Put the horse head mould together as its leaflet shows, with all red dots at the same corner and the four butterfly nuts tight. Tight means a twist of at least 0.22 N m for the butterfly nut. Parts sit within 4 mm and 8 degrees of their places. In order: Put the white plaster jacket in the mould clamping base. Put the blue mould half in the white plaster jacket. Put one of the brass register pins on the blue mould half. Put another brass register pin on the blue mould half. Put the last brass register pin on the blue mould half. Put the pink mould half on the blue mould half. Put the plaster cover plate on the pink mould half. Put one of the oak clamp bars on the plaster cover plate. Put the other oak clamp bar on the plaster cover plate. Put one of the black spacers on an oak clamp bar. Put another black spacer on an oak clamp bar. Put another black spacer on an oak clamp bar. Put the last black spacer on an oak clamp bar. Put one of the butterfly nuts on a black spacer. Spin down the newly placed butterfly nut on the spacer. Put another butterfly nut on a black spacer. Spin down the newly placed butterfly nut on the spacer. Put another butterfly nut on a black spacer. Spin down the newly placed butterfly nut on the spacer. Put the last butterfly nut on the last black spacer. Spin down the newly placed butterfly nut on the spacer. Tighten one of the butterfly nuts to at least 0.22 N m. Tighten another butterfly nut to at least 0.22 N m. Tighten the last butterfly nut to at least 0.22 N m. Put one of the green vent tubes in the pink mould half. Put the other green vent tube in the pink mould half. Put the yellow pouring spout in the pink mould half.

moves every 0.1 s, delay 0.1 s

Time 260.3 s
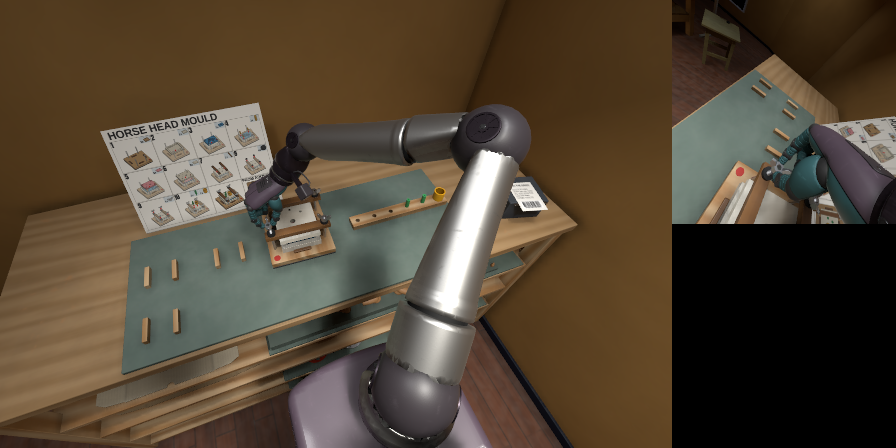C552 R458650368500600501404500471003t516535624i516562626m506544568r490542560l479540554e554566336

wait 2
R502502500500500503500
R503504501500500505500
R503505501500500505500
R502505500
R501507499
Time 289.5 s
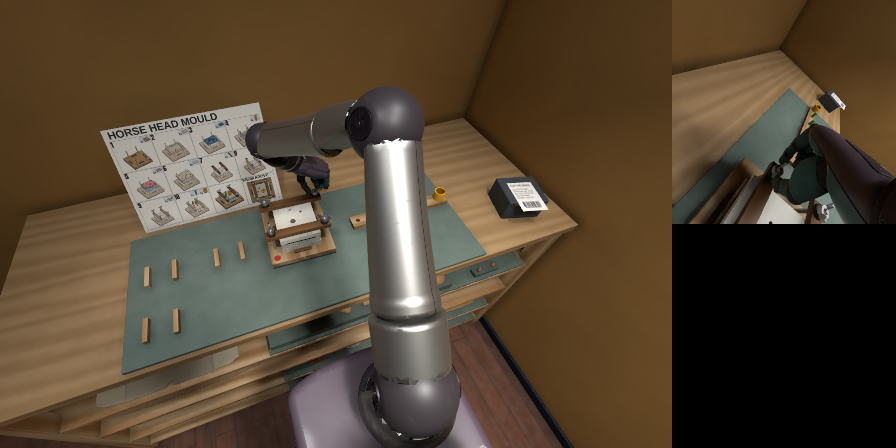C552 R485655403500600500590500543009t514529625i515563626m507544575r490540566l478539560e517559335

Ri499498498
R502499499500509500500t514510497
R502499499500519500500
R502498499500528500500t512508498i499499499e488518513
R502498499500531500500t506507499i500496499m500500498r500500499l500500499
R502498498500525499500t506505499m500500497r500500497l501500498
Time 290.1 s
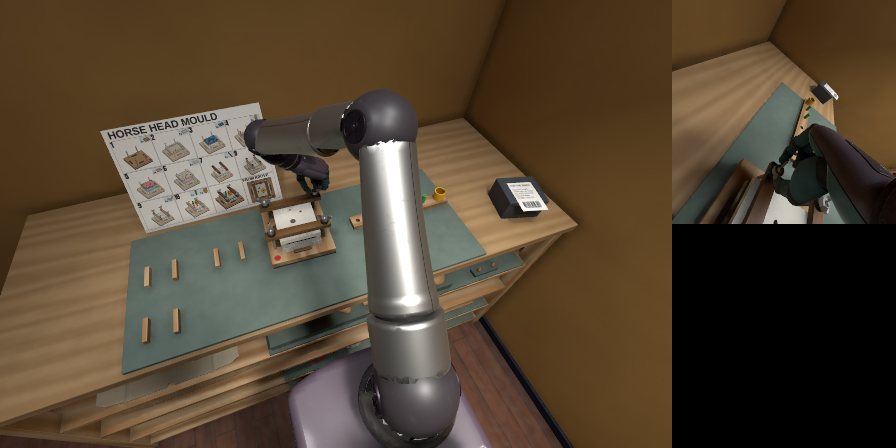C552 R485655403500600500597500525009t509530624i517563625m507544575r490540566l478539560e515563338

Rt508505500i499497500l501500497
Rt509505500m500500497r500500497
R502498496499504500500
Rt511507500i498497499m500500497r500501498l500501498
Rt511506500i498498499
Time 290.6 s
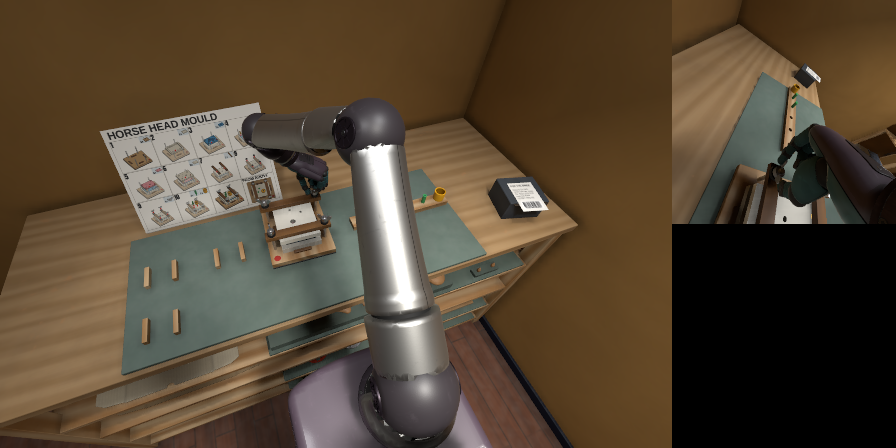C552 R485655403500600500600500509009t504528624i518562625m507544571r490540563l479539557e513565339

Ri498499499m500500499l500501499
R501499496500494500500t511505500i497500500m500500501l500500501
R501499497500476500500r500500501
R501498497500457500500t511507500i498498500e520476485
R502498497499445500500t510506500
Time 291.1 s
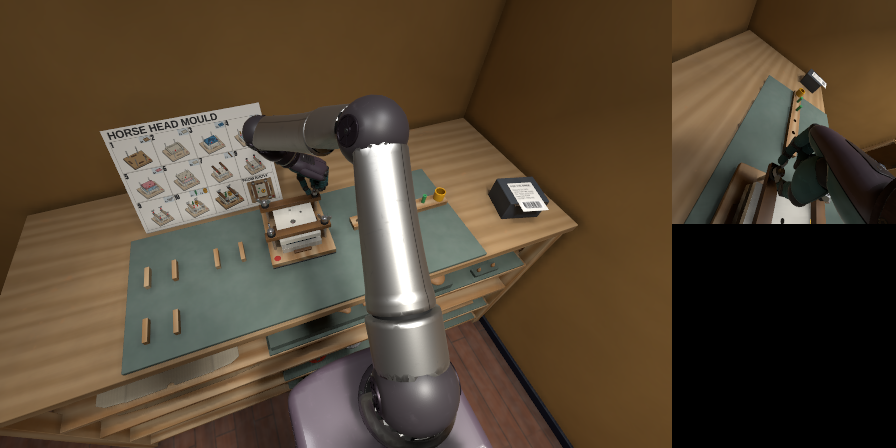C552 R485655403500600501597500523009t507528624i517562625m507544570r490541562l478540556e514564338

R502494497499448500500t506505499i499498499
R501485498500465500500t504503499
R500471498500481500500t502501500i499500500m500500501r500500501e516481482
R500454497500488500500t501501500l501499501e515479478
R501449495500484500500t500498501i500502501m500499504r500499503l501499503e519476472
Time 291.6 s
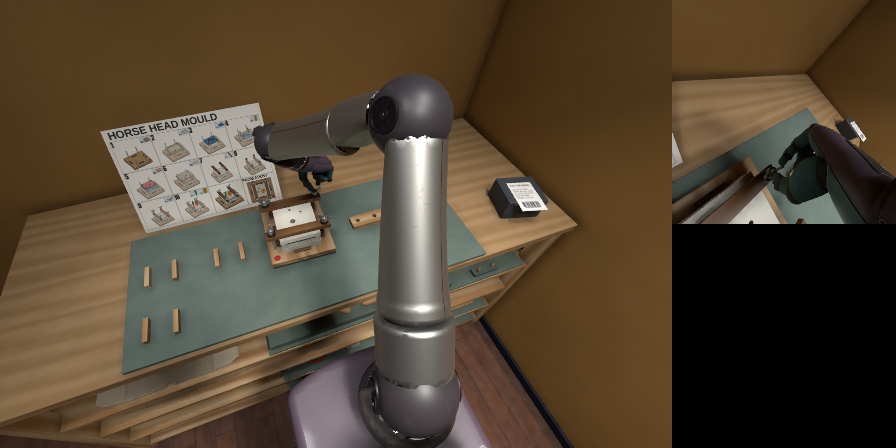C552 R485647403500600500569500572004t515533624i515561625m507544571r490541563l479540556e524551328

R503461492500472500500r500500502e525475468
R504480488500461500500m500500502r500500502l500500502e530478469
R505495487500456500500m500501501r500500501
R504500490500467500500t500499500
R502501494
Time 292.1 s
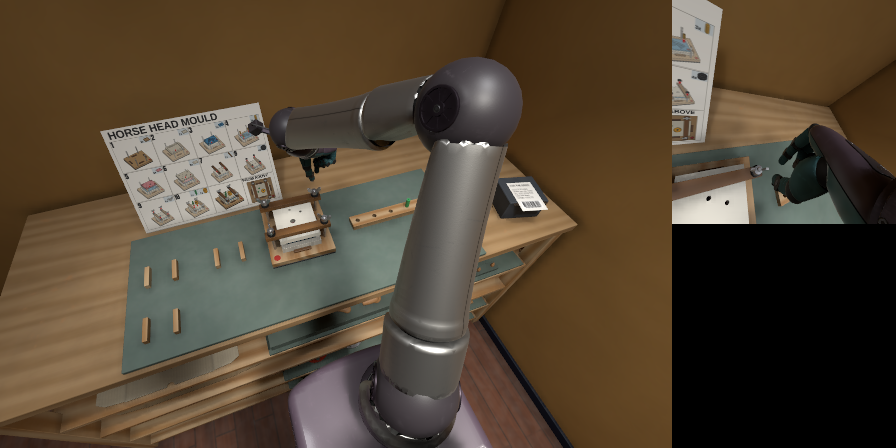C552 R486638399501600500527500596007t515531624i516562626m507544574r490540566l479539559e535542316

hold
hold
hold
R502500497500495500500
R502501496500488501500
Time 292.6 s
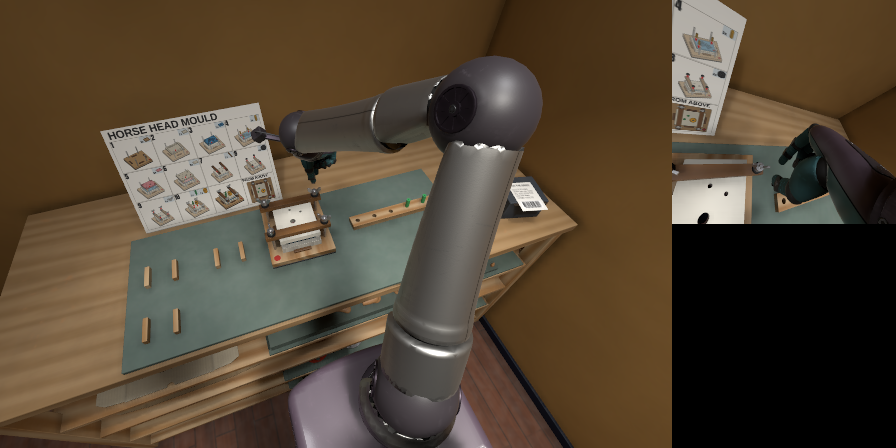C552 R486638399501600500522500597007t515531624i516562626m507544574r490540566l479539559e536542315

R503502492500476501500
R504504489500465501500
R505506486500457500500e545508495
R505506486500453500500e560520504
R505506487500452501500e573536512
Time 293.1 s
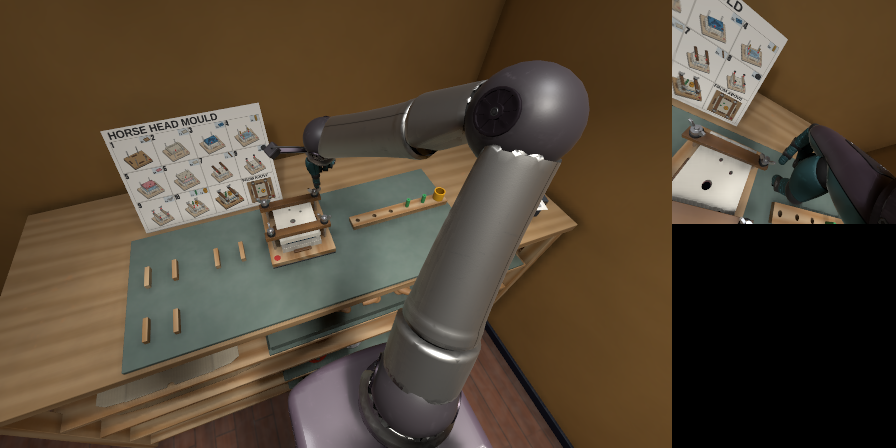C552 R488640395501600499480501598007t515531624i516562626m507544574r490540566l479539559e545542312

R505505487500452501500e580552518
R505504487500452502500e580568522
R505503487500452502500e573579524
R505504487500452502500e558583525
R505505486500452501500e540580525
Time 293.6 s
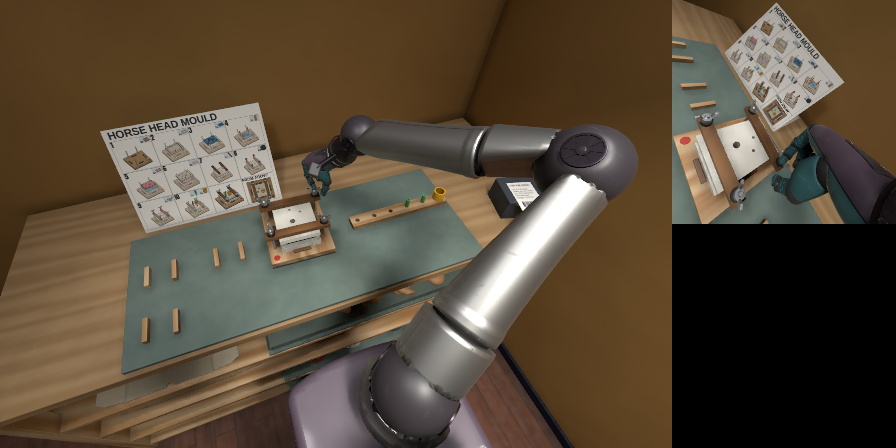C552 R489642389501600500422501562007t515531624i516562626m507544574r490540566l479539559e575563319

R504506486500452501500e523572525
R503505485500452500500e509561525
R503505485500452500500
R503506485499452500500
R504506486499452500500
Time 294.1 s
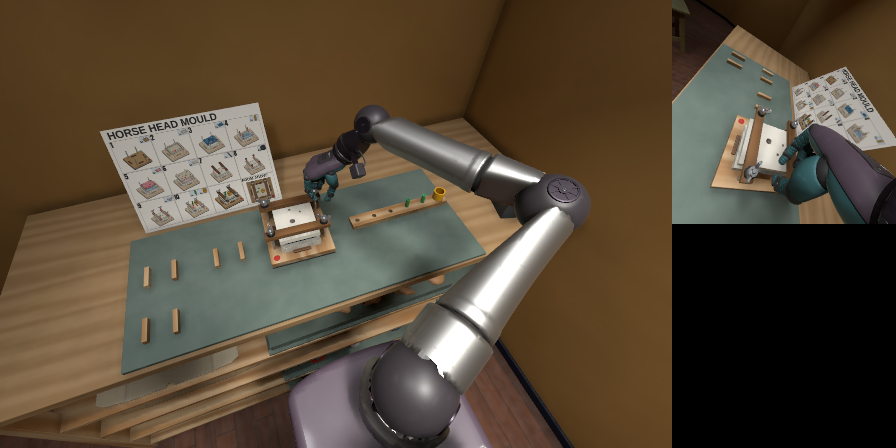C552 R491645383500600500400500491007t515531624i516562626m507544574r490540566l479539559e585594331

R504506486499453500500e478526526
R503506487500457500500e476519524
R502507488500463499500e478515520
R502510491500473499500
R501512494500482499500
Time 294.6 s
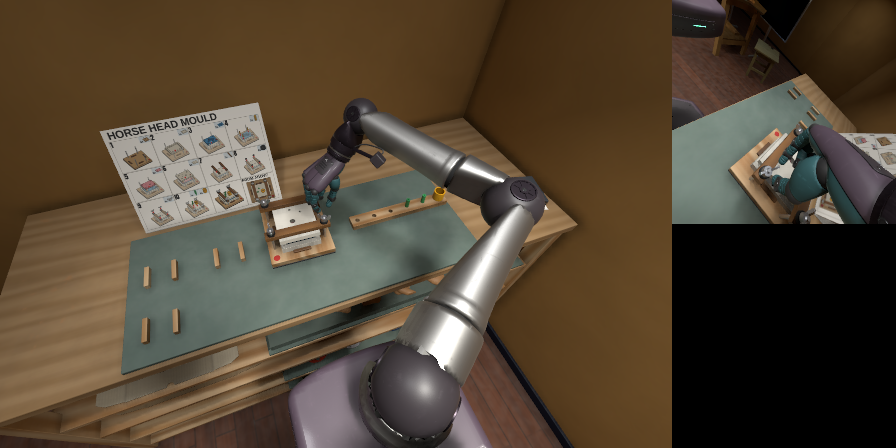C552 R492648378499600500423500437007t515531624i516562626m507544574r490540566l479539559e577603340

hold
R500505498
hold
hold
hold
R500500499500499500500
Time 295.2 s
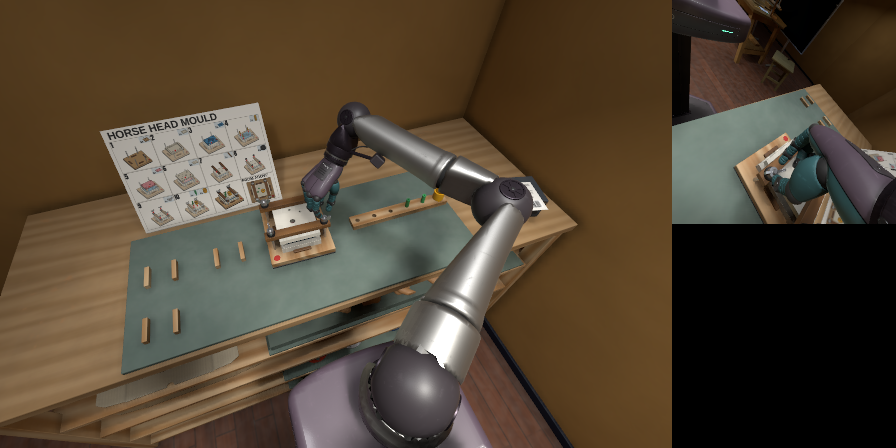C552 R493650378500600500428500431007t515531624i516562626m507544574r490540566l479539559e575604341

hold
R500504499
R500511499
R500514500500512500500
R500510500500533500500e524498482
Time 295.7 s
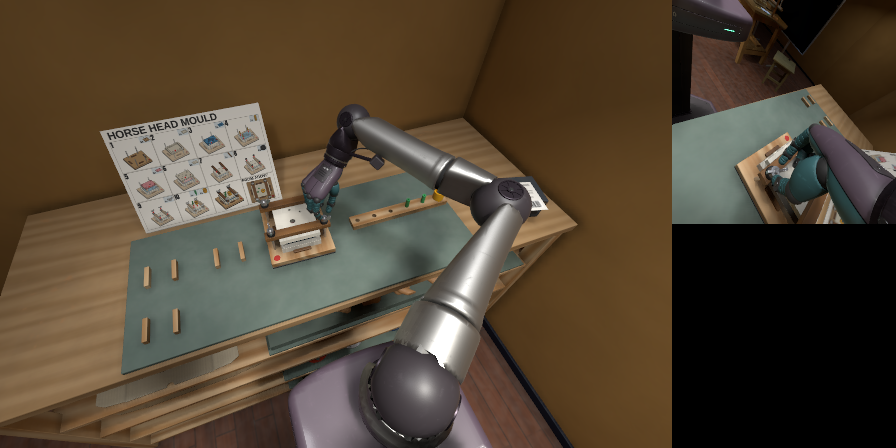C552 R492653378500600500428500430007t515531624i516562626m507544574r490540566l479539559e575605341

R501504499500552500500e538489468
R501500498500562500500e541477460
R500499498500566501500
R500499499501567501500
R500499499501563501500t502501500i499500499e502424461
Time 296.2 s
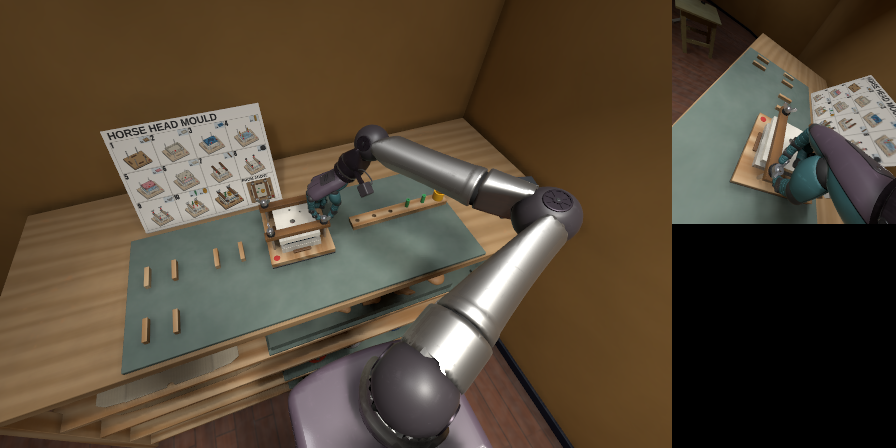C552 R492655378501600499400501509008t513530624i516563626m507544574r490540566l479539559e589593326

R500499499501556501500i499500499
R500499499501550501500t503501500
R500499499501544501500t503502500e437406474
R500499499501540501500t504502500
R500499499501537501500i499499500e409424475
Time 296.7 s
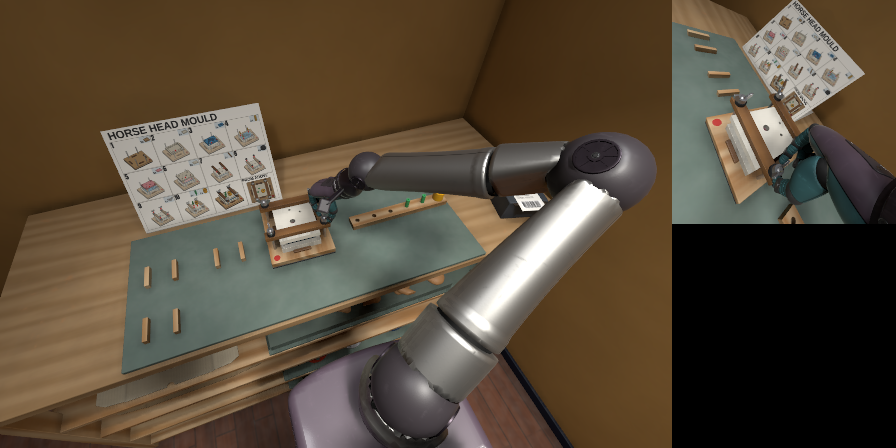C552 R492655378501600499428501569009t513530625i516563625m507544574r490540566l479539559e578563316

R501498499501535500500
R501498499500536500500
R501497500500538501500t505502500
R501497500501539501500t505502500i499499500
R501497500501543500500
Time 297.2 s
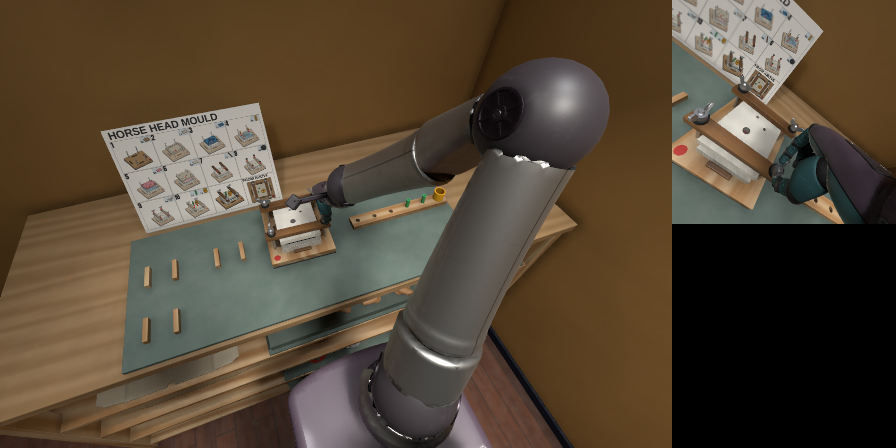C552 R493655378500600499478501597008t514530625i515563625m507544574r490540566l479539559e541538307

R501498500501551500500t505503499
R501498500501559500500
R501498500501564500500e473514529
R500498499500560499500t505505499
R500499498499541499500
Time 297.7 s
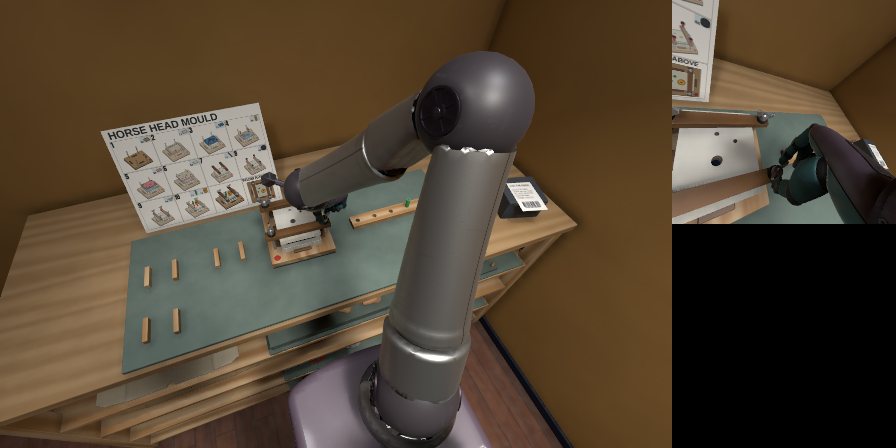C552 R493655379499600501555500583010t513528625i515562626m507544574r490540566l479539559e530541315

R500499498499521499500
Rt508506499
Rt508506499
hold
R501499499500501501500t509507498
